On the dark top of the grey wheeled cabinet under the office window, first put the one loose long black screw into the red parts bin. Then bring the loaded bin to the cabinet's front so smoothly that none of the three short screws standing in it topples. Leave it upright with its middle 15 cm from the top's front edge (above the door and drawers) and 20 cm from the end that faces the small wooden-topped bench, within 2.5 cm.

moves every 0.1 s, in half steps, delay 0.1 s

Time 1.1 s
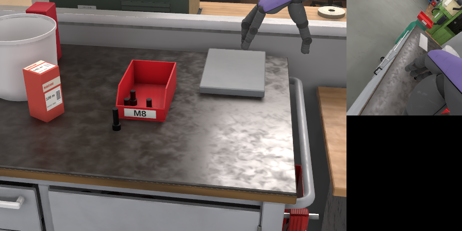C530 R551601490500600500401500515093t515490622i521603619m504605623r487605619l472601598e622591533

hold
B505500500
B517500500
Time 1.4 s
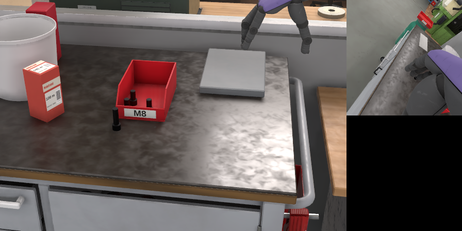C530 R551601490500600500401500515093t515490622i521603619m504605623r487605619l472601598e622591533

B533500500
B547500500
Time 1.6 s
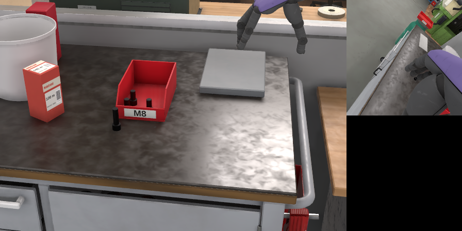C530 R547601490500600500401500515093t515490622i521603619m504605623r487605619l472601598e619591534

B556500500
B557500500
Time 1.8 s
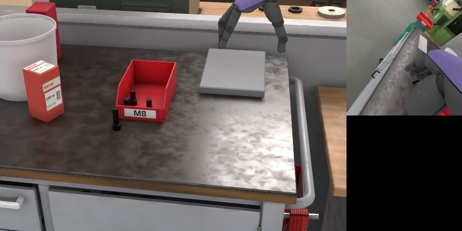C530 R537601492500600500401500515093t515490622i521603619m504605623r487605619l472601598e610591535

B552500500
B540500500
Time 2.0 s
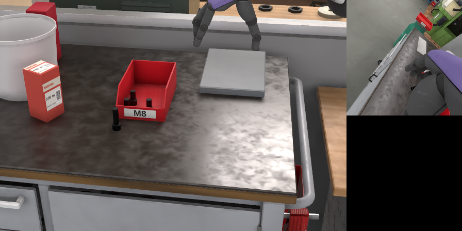C530 R527600493500600500401500515093t515490622i521603619m504605623r487605619l472601598e599591537

B523500500
hold
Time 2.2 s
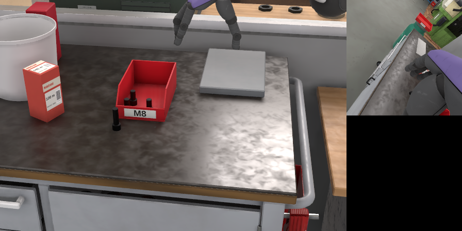C530 R517600495500600500401500515093t515490622i521603619m504605623r487605619l472602598e589591538

hold
hold
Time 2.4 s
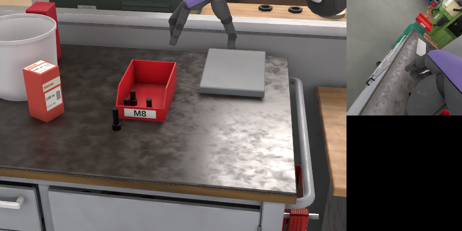C530 R516601495501600500401501515093t515490622i521603619m504605623r487605619l472602598e587591539

hold
hold
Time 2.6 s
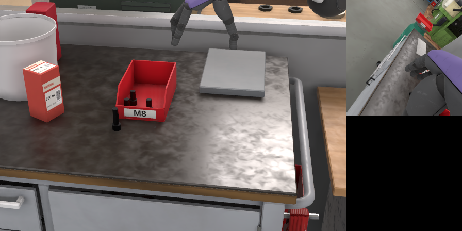C530 R517601495501600500401500515093t515490622i521603619m504605623r487605619l472602598e588591539

hold
R500504500
R500514500e500514500
R500530500e500532500
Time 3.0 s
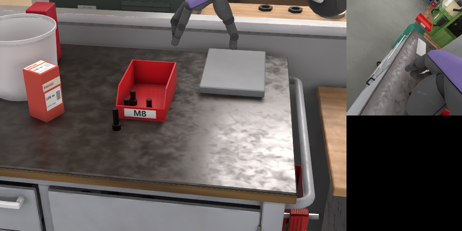C530 R517601495500600500401500515093t515490622i521603619m504605623r487605619l472602598e588591539

R500546500e500546500
R500556500e500550500
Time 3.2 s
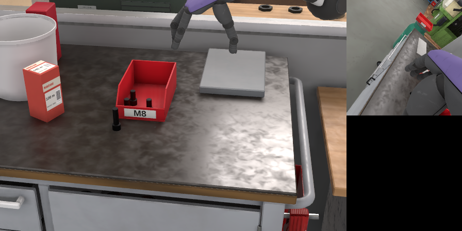C530 R517604495501600500401500515093t515490622i521603619m504605623r487605619l472602598e588594539

R500556500e502548502
R500550500e500544502
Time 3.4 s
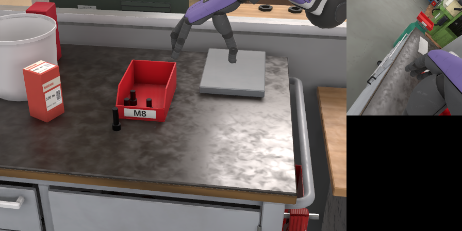C530 R517609495500600500401500515093t515490622i521603619m504605623r487605619l472602598e588599539

R500540500e500542500
R500540500e500542500
